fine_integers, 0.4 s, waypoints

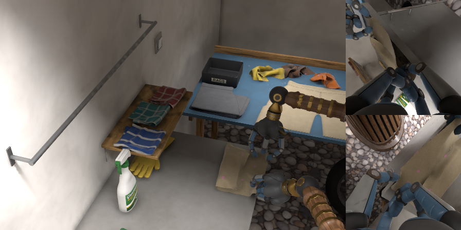R 376 -275 931, 10 33 -94, 99 0 10, 38, tips 0 -30 175, -25 0 113, 0 27 179, 16 0 147. L 365 -63 940, 64 -44 -63, -70 1 -72, 0, tips 0 3 174, -25 0 113, -1 -15 180, 16 0 147. Base. Camera 279 1205 2206, 26 -76 -59, -95 -32 -1
37630,-27547,93072,-20662,-20986,-4571,3775,0,-3003,17527,-2512,0,11259,2,2732,17905,1625,-27,14703,36523,-6345,93955,-16666,20403,-12100,0,0,343,17360,-2529,-8,11271,-53,-1458,18016,1627,-10,14724,0,0,0

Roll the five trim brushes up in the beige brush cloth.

37483,-27584,93075,-20685,-21043,-4642,3712,0,-2902,17441,-2594,0,11388,2,2663,17883,2020,-27,14254,36518,-6307,94041,-16616,20329,-12160,0,0,135,17249,-2612,-2,11344,30,-321,17411,2003,0,14302,1,13,1
